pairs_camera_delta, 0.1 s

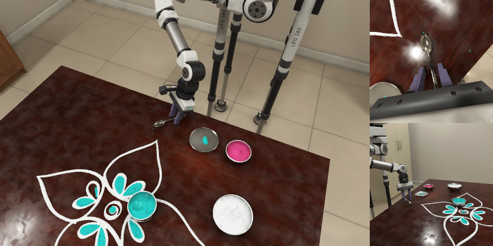R -41 -21 1005, -31 68 66, -44 -72 53, 32. Camera 812, 0 -59 -81

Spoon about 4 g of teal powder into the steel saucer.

position x=+0 y=+0 z=+0 rotation rx=+0.5 ry=-0.3 rz=-0.4 grip=-32
